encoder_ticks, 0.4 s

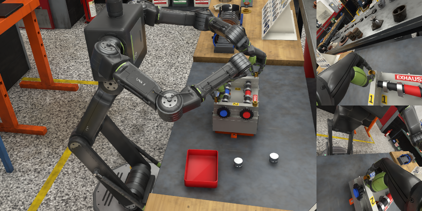R joints 67 28 -57 81 104 -103 -80, 449 -109 176, 0 0 -100, -68 73 0, 3, tips 16 35 123, 20 61 125, 6 45 63, -10 43 56, -22 42 51. L joints 76 20 -74 84 38 -98 87, 598 109 178, 1 0 -100, -85 -53 -1, 5, tips 17 -33 124, 16 -61 125, 6 -45 63, -10 -43 56, -22 -42 51. Torso joints 462. Base. Camera 560 -1371 1026, -23 79 -57, 97 22 -7
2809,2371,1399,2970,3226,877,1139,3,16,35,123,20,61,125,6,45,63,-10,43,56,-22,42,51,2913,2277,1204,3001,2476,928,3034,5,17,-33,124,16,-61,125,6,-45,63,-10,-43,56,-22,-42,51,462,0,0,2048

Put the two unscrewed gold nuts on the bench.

2842,2392,1387,2967,3258,878,1153,0,21,60,112,20,36,114,6,44,63,-10,42,56,-21,41,52,2920,2311,1213,3027,2492,945,2992,0,18,-46,120,18,-48,121,6,-44,63,-11,-43,55,-21,-41,52,462,0,0,2048
